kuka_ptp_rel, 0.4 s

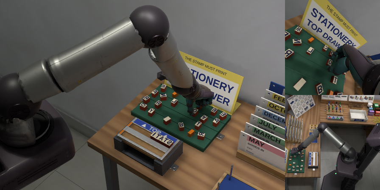R joints 22 69 18 85 -27 -6 -6, 648 -31 32, 0 0 -100, 97 24 0, 18, tips 15 24 124, 15 70 125, 7 43 74, -10 40 66, -21 39 59. Torso joints 817. Base. Camera -167 -778 1087, 46 59 -67, 77 -63 -3

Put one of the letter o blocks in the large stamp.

PTP_REL {A1 -0.16, A2 0.41, A3 -0.17, A4 -0.21, A5 0.05, A6 -0.26, A7 -0.03}
GRIP(17.4)
